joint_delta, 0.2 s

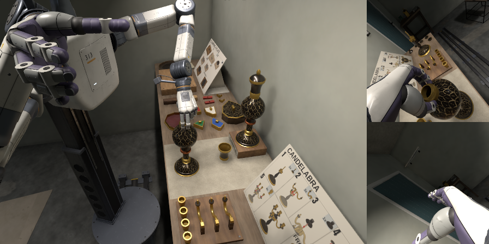R joints 66 69 -16 128 21 -99 135, 493 -452 801, 100 -1 2, -1 -100 0, 96, tips 15 -12 123, 21 106 124, 4 106 125, -13 107 122, -28 104 102. L joints 102 40 -125 123 59 -29 36, 426 55 280, 0 0 -100, -44 90 1, 35, tips 14 -22 124, 24 -72 125, 5 -72 125, -10 -40 58, -21 -40 53. Torso joints 884. Base. Camera 665 -672 884, -25 75 -62, 96 28 -5

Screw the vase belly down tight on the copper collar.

R496503503503502500502500 L582441396459746630214485t501483496i499509498m500510497r500499498l500499499 T501 B500500500
